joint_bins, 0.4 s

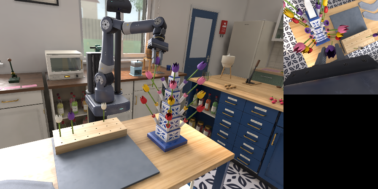R joints -36 13 70 -27 87 39, 465 165 415, 40 -28 -87, -13 -96 25, 29. Torso joints 584. Base. Camera 1216 -380 553, -80 49 -34, 50 86 5

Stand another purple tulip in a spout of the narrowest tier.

97 171 50 95 164 138 63 128 128 128 128
